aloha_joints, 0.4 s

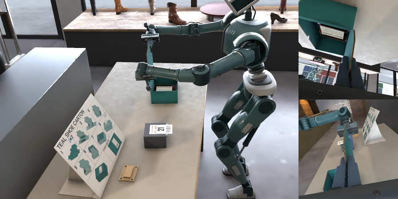R joints 70 31 -56 57 139 -74 105, 597 -88 285, -1 99 -17, 100 1 -4, 2. L joints 80 36 -78 56 126 -78 -75, 592 162 185, -3 -73 -68, 100 -1 -3, 2. Torso joints 390. Base. Camera 398 1821 1060, 10 -85 -52, -99 -8 -7
[1.399, 0.629, -1.355, 0.983, 2.192, -1.366, -1.310, 0.02, 1.218, 0.534, -0.973, 0.997, 2.433, -1.291, 1.829, 0.02, 0.390, 0.000, 0.000, 0.000]

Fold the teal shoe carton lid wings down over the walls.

[1.400, 0.628, -1.356, 0.981, 2.192, -1.367, -1.311, 0.00, 1.166, 0.594, -0.953, 1.129, 2.417, -1.201, 1.630, 0.00, 0.390, 0.000, 0.000, 0.000]
